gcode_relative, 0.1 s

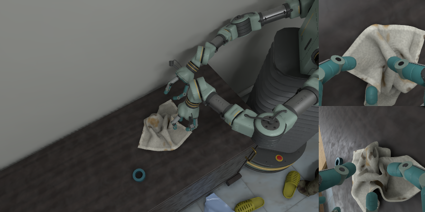R 657 274 957, 53 63 -56, -36 -43 -83, 50, tips 0 -33 147, 28 16 147, -28 16 147. L 567 431 951, 24 24 -94, 67 66 34, 50, tips 0 33 147, 28 -17 147, -28 -17 147. Camera 462 896 1908, 20 -48 -85, -96 -26 -9

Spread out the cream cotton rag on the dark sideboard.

T1 G91 G1 X-0.1 Y0.0 Z-7.9 A0.0 B0.0 C0.0 S50.2
T2 G91 G1 X0.0 Y-0.1 Z-6.9 A0.0 B0.0 C0.0 S50.0
